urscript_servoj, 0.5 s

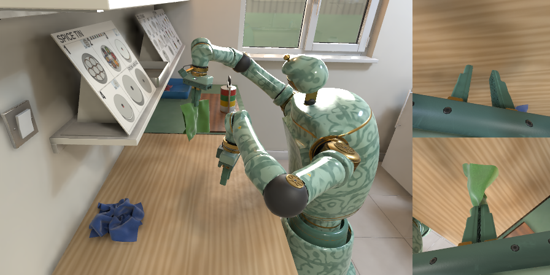R joints 143 19 -96 73 -109 125 -49, 583 -98 295, 11 0 -99, 86 -49 10, 2. L joints 122 51 -85 128 137 -116 97, 461 189 133, 14 -1 -99, 33 94 4, 29. Torso joints 151. Base. Camera 513 913 676, 2 -88 -47, -100 -3 2
servoj([2.5012, 0.3269, -1.6822, 1.2807, -1.8969, 2.1754, -0.8492]) # right
rq_move(250) # right
servoj([2.1242, 0.8850, -1.4872, 2.2353, 2.3856, -2.0234, 1.6937]) # left
rq_move(189) # left
set_torso([0.151])
set_base([0.000, 0.000, 0.0000])

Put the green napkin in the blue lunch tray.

servoj([2.5701, 0.2855, -1.7527, 1.1353, -1.8728, 2.1920, -1.2903]) # right
rq_move(255) # right
set_base([0.000, 0.000, 0.0001])
